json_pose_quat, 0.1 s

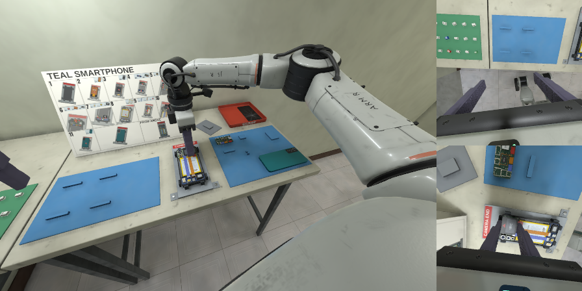R 537 -132 40, -2 1 -100, -99 16 2, 40. L 418 249 208, 0 0 -100, 0 -100 0, 128. Head -28 42. Camera 143 -40 406, 65 -35 -67, -48 -88 0
{"right": {"position": [0.537, -0.132, 0.040], "rotation": [0.004, 0.648, -0.762, -0.009], "gripper": 0.040}, "left": {"position": [0.418, 0.249, 0.208], "rotation": [0.000, 1.000, 0.001, 0.001], "gripper": 0.128}, "head": [-0.497, 0.733]}

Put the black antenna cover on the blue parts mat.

{"right": {"position": [0.537, -0.133, 0.041], "rotation": [0.005, 0.656, -0.755, -0.008], "gripper": 0.000}}
